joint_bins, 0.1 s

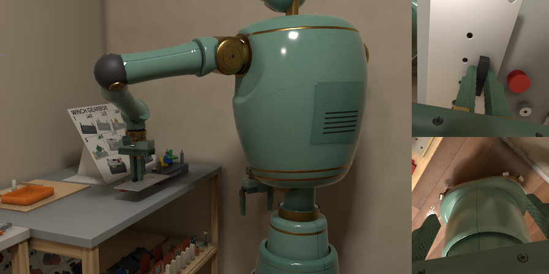R joints 4 2 -42 90 35 -107 76, 283 -39 683, 0 0 -100, 0 -100 0, 110. L joints 10 85 -36 120 90 -78 7, 305 417 860, 0 0 -100, 79 62 -1, 12. Torso joints 363. Base. Camera -1012 868 1202, 87 -47 -15, -47 -88 0

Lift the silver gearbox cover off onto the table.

128 128 128 128 128 128 128 255 127 122 126 123 123 128 126 0 128 128 128 128
